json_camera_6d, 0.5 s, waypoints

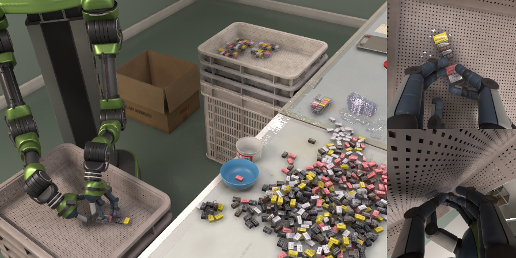R -343 286 1554, 83 16 53, -10 -90 42, 18, tips 0 -19 146, 12 16 147, -12 16 147. L -301 311 1533, 37 87 32, -59 49 -64, 13, tips 0 15 144, 12 -14 145, -12 -16 146. Camera 1880, -6 -79 -61
{"right": {"position": [-0.343, 0.286, 1.554], "rotation": [-0.546, 0.397, 0.737, -0.096, -0.904, 0.416], "gripper": 0.018, "thumb": [0.000, -0.019, 0.146], "index": [0.012, 0.016, 0.147], "middle": [-0.012, 0.016, 0.147]}, "left": {"position": [-0.301, 0.311, 1.533], "rotation": [0.713, -0.049, -0.700, -0.593, 0.491, -0.639], "gripper": 0.013, "thumb": [0.000, 0.015, 0.144], "index": [0.012, -0.014, 0.145], "middle": [-0.012, -0.016, 0.146]}}

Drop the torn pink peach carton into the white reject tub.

{"right": {"position": [-0.343, 0.289, 1.555], "rotation": [-0.549, 0.393, 0.738, -0.094, -0.906, 0.412], "gripper": 0.020, "thumb": [0.000, -0.021, 0.147], "index": [0.012, 0.016, 0.146], "middle": [-0.012, 0.016, 0.146]}, "left": {"position": [-0.302, 0.304, 1.525], "rotation": [0.712, -0.049, -0.700, -0.593, 0.491, -0.638], "gripper": 0.000, "thumb": [0.000, 0.011, 0.143], "index": [0.012, -0.012, 0.145], "middle": [-0.012, -0.011, 0.144]}}
